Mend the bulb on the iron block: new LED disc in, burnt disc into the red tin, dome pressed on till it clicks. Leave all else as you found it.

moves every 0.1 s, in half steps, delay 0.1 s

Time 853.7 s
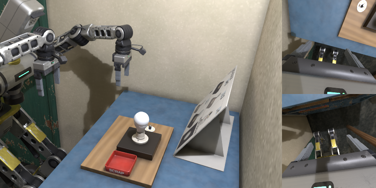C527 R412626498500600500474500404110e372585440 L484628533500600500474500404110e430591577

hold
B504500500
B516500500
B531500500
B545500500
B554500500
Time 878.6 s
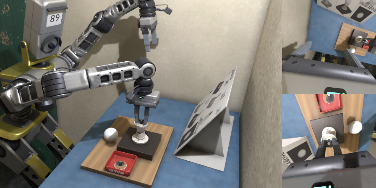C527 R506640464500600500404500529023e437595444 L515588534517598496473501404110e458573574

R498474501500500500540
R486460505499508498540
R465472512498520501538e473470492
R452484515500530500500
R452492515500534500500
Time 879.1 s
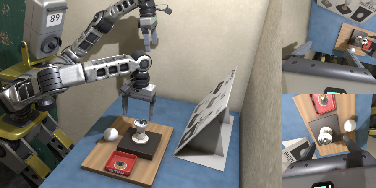C527 R500633466500600499409501541090e432589443 L515588534517599496473500404110e458573574

R454496514501536502500
R455498516501536502500
R455502516500536500500
R455508516500536500500
R458514514501536502500
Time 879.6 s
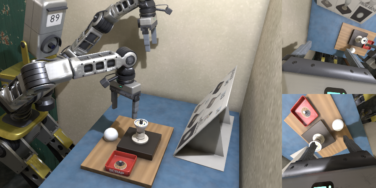C527 R487633471500600499428501570090e424585437 L515588534517599496473500404110e458573574

R462520511501538502500
R466528511500536500500
R471534510500536500500
R478540507500536500500e486496493
R485542506500534500500e491496497
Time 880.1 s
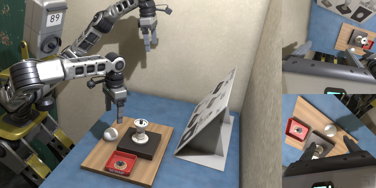C527 R479642473500600499456501590090e418584434 L515588534517598496473500404110e458573574

R489540505500532500500
R494538502502528499500
R497534499501518502500
R497528499500510500500
R498520501500506500500
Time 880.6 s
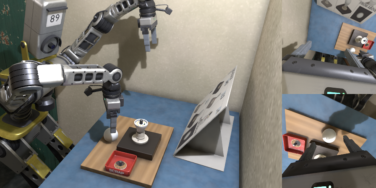C527 R477651474500600500476500597090e419585433 L515588534517599496473501404110e458573574

R500508500500502500500
hold
hold
R500500500
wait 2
R500514500500500500484
